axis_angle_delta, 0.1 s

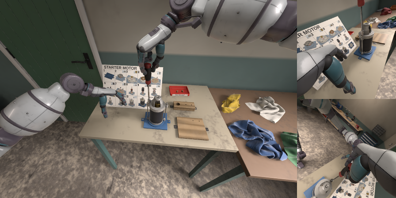R 639 46 375, -1 5 -100, -39 92 5, 9, tips 13 38 151, 24 79 154, 9 56 79. L 618 245 126, -18 -25 -95, -81 58 0, 111, tips 21 8 153, 34 -123 155, 9 -124 154. Base. Camera 205 9 611, 73 7 -69, 9 -100 0

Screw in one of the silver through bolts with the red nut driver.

right position: -0.1 0.1 -0.6; rotation: 0.02 0.00 -1.00 23.0; gripper: 0.0; thumb: 1.3 4.0 -1.6; index: 0.7 -4.1 -1.9; middle: 0.0 0.0 0.0
left position: 0.0 -0.1 0.0; rotation: 0.83 0.56 0.01 0.1; gripper: 11.1; thumb: 0.0 -0.1 0.0; index: 0.0 0.0 0.0; middle: 0.0 0.0 0.0
base: 0.0 0.0 0.0
